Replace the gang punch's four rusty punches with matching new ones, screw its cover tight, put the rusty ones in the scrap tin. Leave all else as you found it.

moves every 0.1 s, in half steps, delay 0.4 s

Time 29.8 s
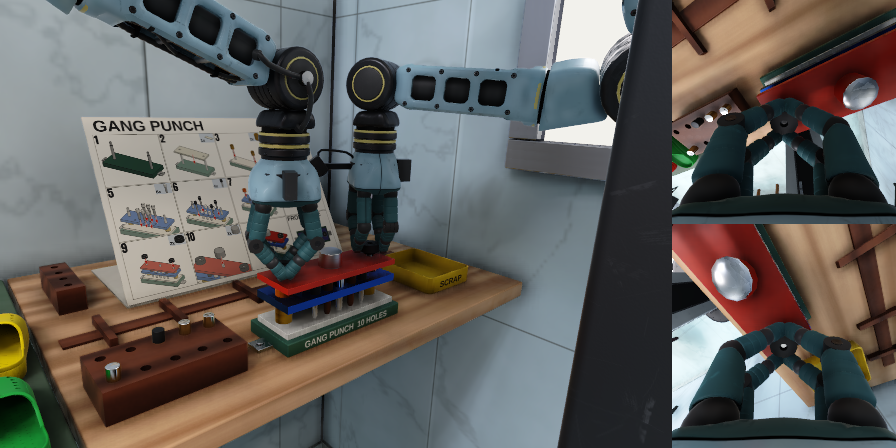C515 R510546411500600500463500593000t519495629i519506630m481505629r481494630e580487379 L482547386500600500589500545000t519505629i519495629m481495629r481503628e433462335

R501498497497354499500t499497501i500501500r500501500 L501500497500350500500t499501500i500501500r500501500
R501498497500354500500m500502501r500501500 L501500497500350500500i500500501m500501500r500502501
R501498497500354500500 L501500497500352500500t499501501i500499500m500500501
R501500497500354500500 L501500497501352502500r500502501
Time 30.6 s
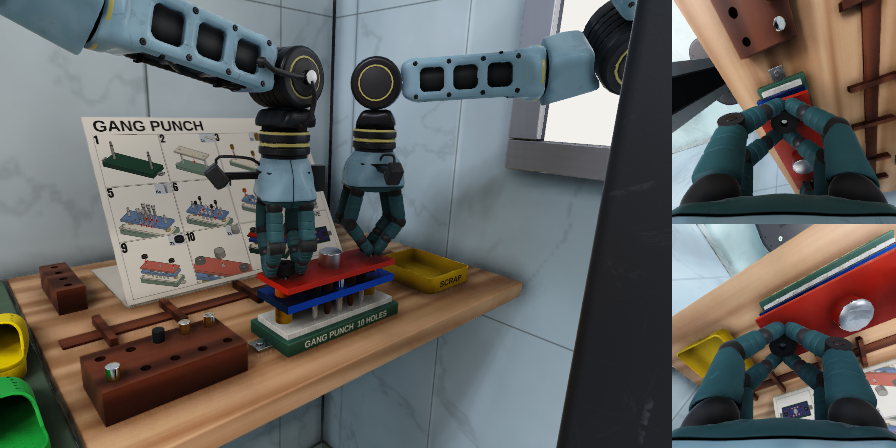C515 R510546411500600500411500455000t519493630i519507630m481506630r481491631e584476398 L482546386500600500447500585000t519508630i519494630m481493630r481505630e437472327

R500500500500352500500 L499500498500352500500t500501500
R500500500500354500500m500502500 L501500497500352500500i500499500
R500500500500356500500 L501502497500354500500
R499498498500382500500t500497501i500501501m500502500r500499500 L500502496500380500500t499501500i500497500m500499500r500503500
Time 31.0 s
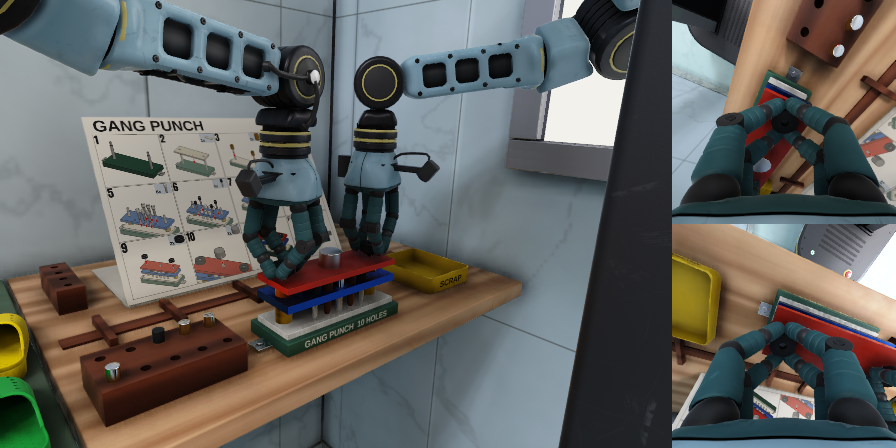C515 R510546411500600500473500404000t519493630i519508630m481506630r481492631e584471404 L482546386500600500402500519000t519508631i519493630m481492630r481506630e441477323

R499500498500420500500t500493501i500505501m500506501r500494500 L500502496500420500500t499505501i500493501m500495501r500507501
R499500498500490500500t500490501i500509501m500509501r500491500 L500500496500492500500t499508501i500490501m500491501r500510501
R501500497500560500500t499491501i500509500m500510501r500491500 L500500496500562500500t500509500i500490501m500491500r500511501
R501498497500614500500i500507500m500509500 L500500496500614500500m500494500r500509501
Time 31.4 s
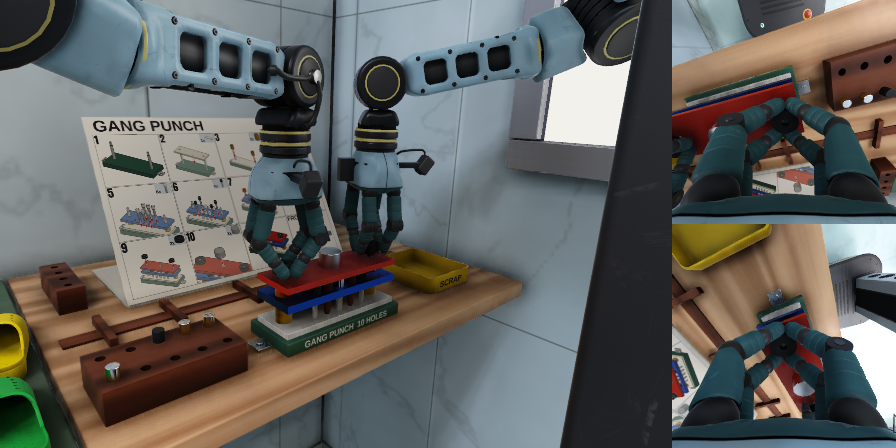C515 R510546411500600500551500414000t519493630i519508630m481508630r481492631e583466409 L482546386500600500420500441000t519509631i519493630m481492630r481507630e447482319

R500498496500638500500i500503500m500505500 L498498497501638502500
R498498497500646500500t500499500m500501500 L499498498500646500500i500499500r500502500
R499500498500648500500 L499498498500648500500
R499498498502648499500 L499500498500648500500r500499500
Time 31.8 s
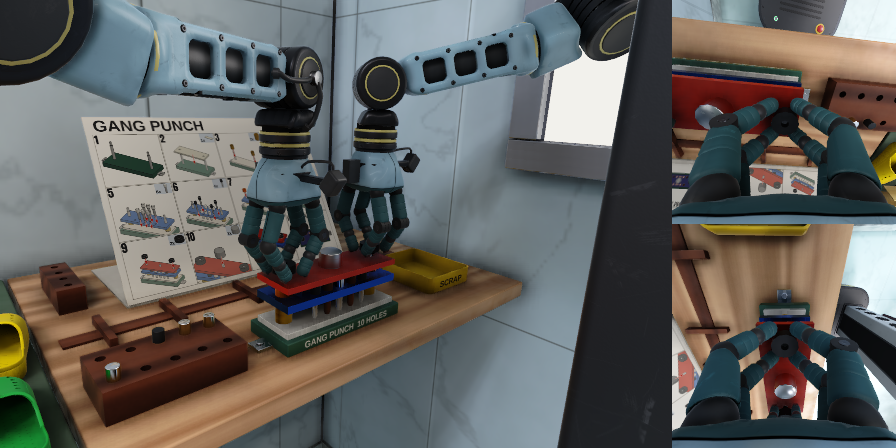C515 R510546411500600500554500416017t519483631i519516631m481516631r481484631e583467408 L482546386500600500421500438017t519517631i519484631m481484631r481516631e445481319

R501500497500648500500 L498500497500648500500
R501498497500648500500 L498498497500648500500
R501498497500650500500 L499498498500648500500
R501498497500648500500 L501498497500648500500
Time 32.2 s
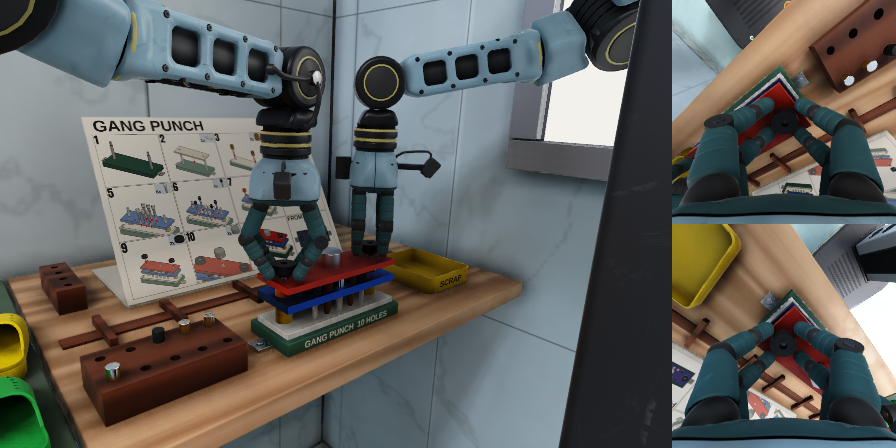C515 R510546411499600500476500403020t518482631i519518631m481518631r481482631e584471404 L482546386500600500401500515021t519519631i519482631m481482631r481519631e440476324

R501500497500648500500 L501500497500648500500
R501500497500648500500 L501498497500648500500
R501500497501648497500 L498498497500648500500
R499498498502648499500e483538438 L499498498500648500500
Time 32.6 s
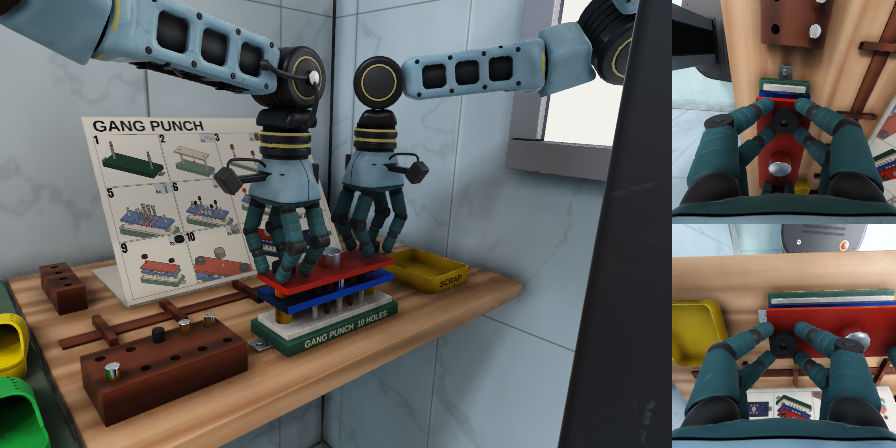C515 R510546411500600500412500453020t518482631i519518631m481518631r481482631e584476397 L482546386500600500445499583021t519519631i519482631m481482631r481518631e436471328

R499498498502648499500 L499498498500648500500
R501498497500648500500 L499498498500648500500
R501500497500648500500 L501498497500648500500
R500500496500648500500 L501500497500648500500
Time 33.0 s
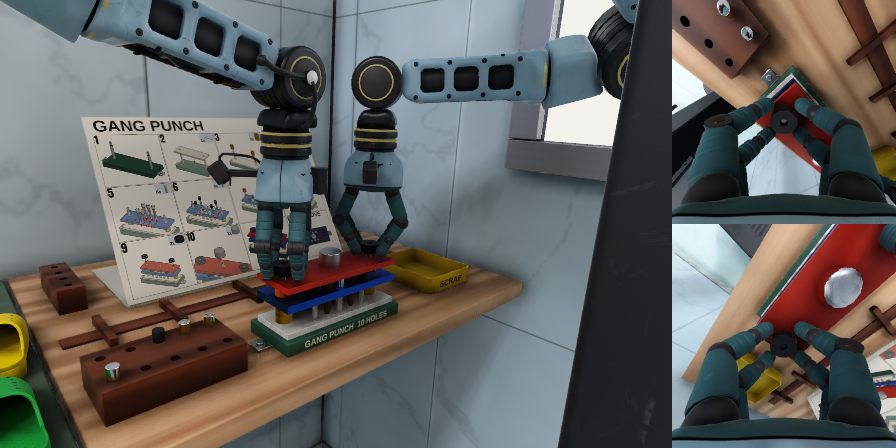C515 R510546411500600500406500534020t518482631i519518631m481518631r481482631e583482389 L482546386500600500525500597021t519519631i519482631m481482631r481518631e433465332

R500500496502648499500 L500500496500648500500
R501500497502648499500 L498500497500648500500
R501500497502648499500 L499498498500648500500
R501498497502648499500 L499498498500648500500
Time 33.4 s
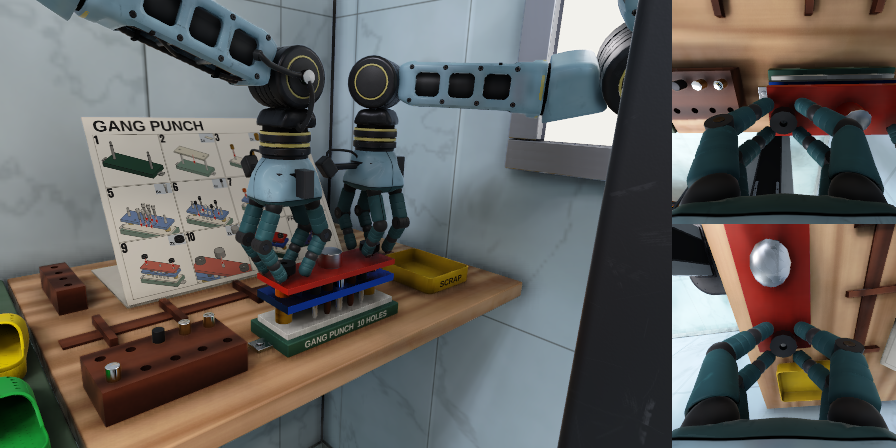C515 R510546411500600499462501592020t518482631i519518631m481518631r481482631e579487378 L482546386500600500588500547021t519519631i519482631m481482631r481518631e432460336

R501498497501648497500t500503500i500497500m500497500r500502500 L499498498500648500500t500498500i500503500m500502500r500497500
R500498496501648497500t500506500i500495500m500495500r500505500e439506431 L499498498500648500500t500496500i500505500m500505500r500495500
R498498497502646499500i500495500m500495500 L501498497500648500500t500496500i500505500r500495500
R500500496502614499500t500506500i500495500m500495500r500505500 L501498497500616500500t500496500i500505500m500505500r500495500
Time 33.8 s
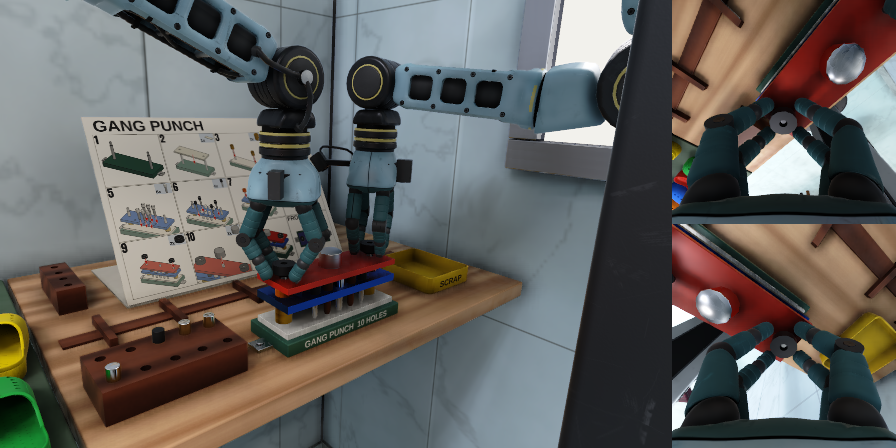C515 R510546411499600499543501590020t518482631i519518631m481518631r481482631e572491365 L482546386500600501594500466021t519519631i519482631m481482631r481518631e432455340

R499500498502570499500i500495500m500495500r500505500 L501500497498570501500t500496500i500505500m500505500r500495500
Rt500507497i500490496m500490496r500510496 Lt500496500
Rt500516491i500477487m500476487r500523487 Lt500499500i500503499m500503499r500497499
Rt500516491i500477487 Lt500493496i500515493m500513493r500485493
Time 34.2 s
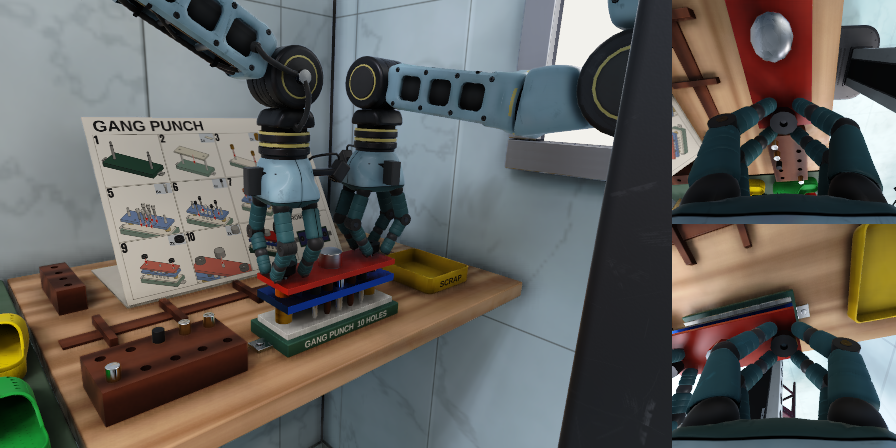C515 R510546411500600499596501529011t518487631i519514631m481514631r481486631e562491354 L482546386500600500538500408013t519515631i519486631m481486631r481514631e433451343

R501496497t500513494i500481490m500483491r500517491 Lt500486492i500525485m500524486r500475485
Rm500484491 Lt500484491i500527483m500525484r500473483
Ri500482491m500483491r500517491 Lt500486493m500525484r500476484
R499496498501486502500i500483491m500484492r500516492 L502496496502486499500t499482490i500528480m500530478r500471479
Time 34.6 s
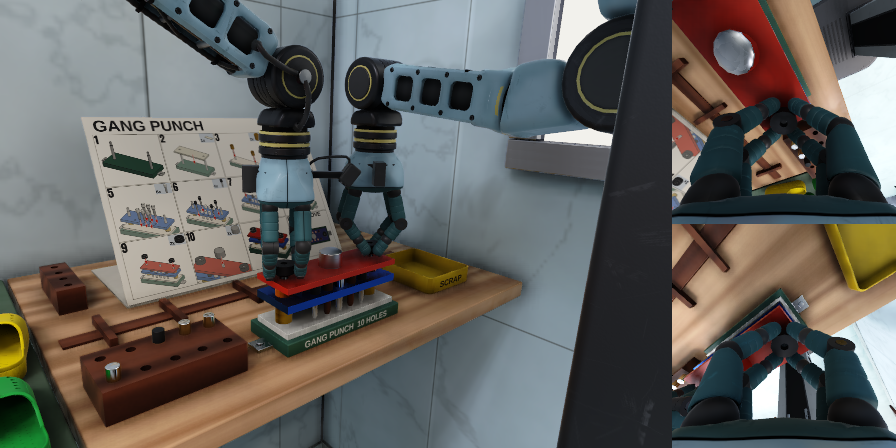C515 R510546411500600500600500509002t519491630i519509630m481507629r481493629e560491352 L482546386500600500518500402007t519511631i519488632m481490631r481511632e433451343

R499496498501444502500t499508497i500484492m500485493r500515493 L502496496502446499500t499487493i500523485m500524485r500478486
R499496498501400502500 L502496496500402500500t499485492i500526482m500525483r500478484e495522484
R499496498500370500500 L502494496500370500500t499485492i500525482m500526482r500477483
R499496498500358500500i500484492m500486492r500514492e562496578 L502494496500356500500m500526481
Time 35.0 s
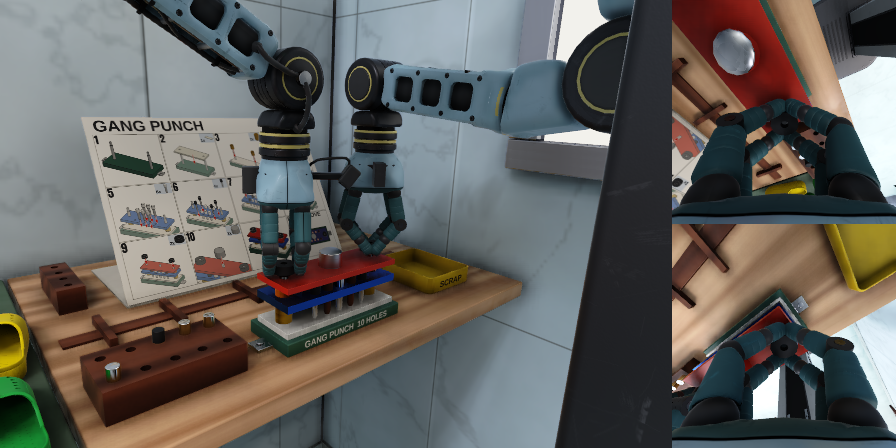C515 R510546411500600500600500509000t519495628i519507629m481506629r481494629e560491352 L482547386500600499519500402000t519507628i519495628m481496628r481502627e433451343

R499496498500354500500t500505497i500488494m500489494r500511494 L502494496500352500500t499487493i500523484m500525483r500478485
R499496498500352500500t500502498i500491496m500493496r500507496 L502496496500352500500t499488493i500522485m500523484r500480486
R499496498498350501500t499501500i500494498m500496498r500504498 L503496498500352500500t499489494i500520487m500522486r500481488
R499496498498350501500 L503496498501352502500t499490494i500519487m500521486r500483488
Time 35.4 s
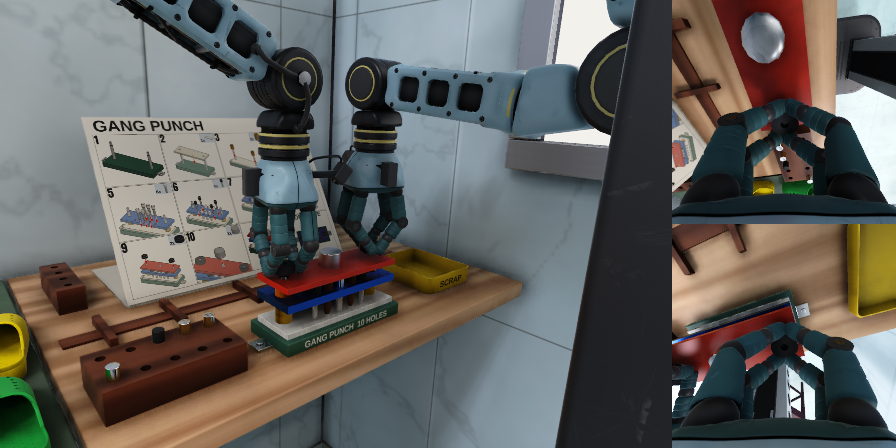C515 R510546411500600500582500557000t519495629i519508630m481506629r481494629e568491360 L482547386500600500565500424000t519505627i519497627m481496628r481501627e432455341

R499496498498352501500t499504498i500491495m500492496r500508496 L503496498501352502500t499490495i500519488m500520487r500483489
R499496498498352501500i500491495 L502496499503350501500i500518488
R499498498498352501500t500502499i500493497m500495498r500506498 L502496499502350499500
R498496497498352501500m500495497r500506497 L502496499502350499500
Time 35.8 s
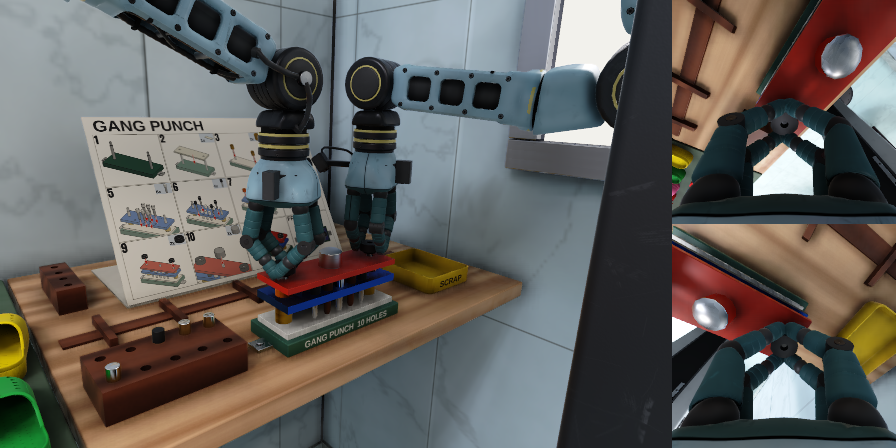C515 R510546411501600500514500599000t519494629i519508630m481506629r481493629e577489373 L482547386500600499600500495000t520505627i519497628m481496628r481501627e432459337

R500496496500352500500t500505498i500490496m500491496r500509496 L502496499500352500500
R500496496500352500500 L502496499500352500500
R500496496500352500500t499504498i500491496m500492497r500509496 L502496499500352500500t499491495i500518489m500519488r500484490
R501496497498352501500i500492496m500494497r500508496 L501496497500352500500
